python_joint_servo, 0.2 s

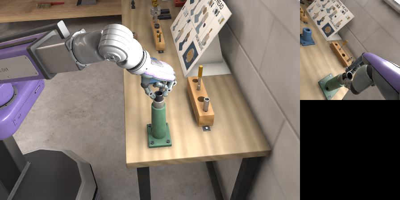R joints 15 110 88 27 -85 -46, 648 -66 183, 0 0 -100, 83 56 0, 17, tips 14 31 121, 24 61 123, 6 64 122, -7 29 64, -17 31 56. Torso joints 486. Camera 721 -673 705, -12 74 -67, 99 13 -3
arm.servo_j([0.268, 1.927, 0.088, 0.477, -1.481, -0.802])
arm.gripper.move(0.017)
arm.move_thumb(0.014, 0.031, 0.121)
arm.move_index(0.024, 0.061, 0.123)
arm.move_middle(0.006, 0.064, 0.122)
arm.move_ring(-0.007, 0.029, 0.064)
arm.move_little(-0.017, 0.031, 0.056)
torso.move(0.486)

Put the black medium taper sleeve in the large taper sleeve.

arm.servo_j([0.267, 1.919, 0.086, 0.477, -1.473, -0.806])
arm.gripper.move(0.002)
arm.move_thumb(0.017, 0.043, 0.118)
arm.move_index(0.022, 0.054, 0.121)
arm.move_middle(0.006, 0.060, 0.120)
arm.move_ring(-0.008, 0.029, 0.063)
arm.move_little(-0.016, 0.031, 0.057)
